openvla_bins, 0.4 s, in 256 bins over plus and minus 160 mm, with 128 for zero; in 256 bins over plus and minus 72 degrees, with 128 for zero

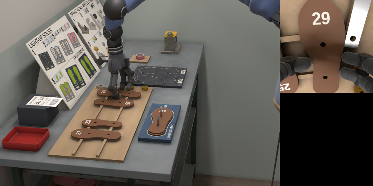R -73 2 1897, 12 91 40, 36 -42 84, 52, tips 0 -38 161, 15 36 163, -15 36 161. Camera 789, -3 -91 -41

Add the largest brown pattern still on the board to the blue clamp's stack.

128 128 128 128 128 128 58 128 129 128 128 127 127 128 125 124
